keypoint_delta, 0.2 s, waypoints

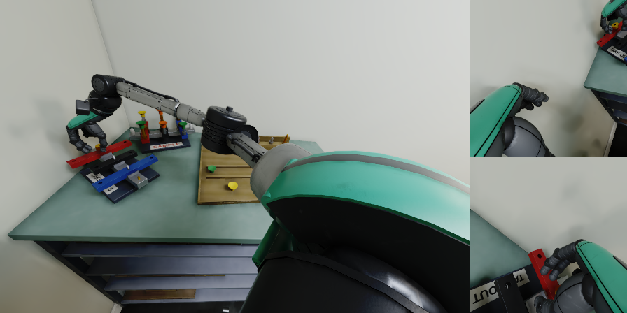R -419 323 424, 0 100 0, -100 0 -10, 30, tips 15 24 124, 24 69 126, 6 69 125, -10 40 66, -22 39 59. L -346 110 -5, 0 100 0, 82 0 -58, 96, tips 15 12 123, 21 -106 124, 4 -106 125, -13 -107 122, -28 -104 102. Base. Head -55 31. Camera 1303, 6 58 81, 99 -11 0

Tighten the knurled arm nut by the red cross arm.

R491487519495500486505500513t500500500i500500500m500500500r500500500l500501500 L499501500501499501501500501 B500500500
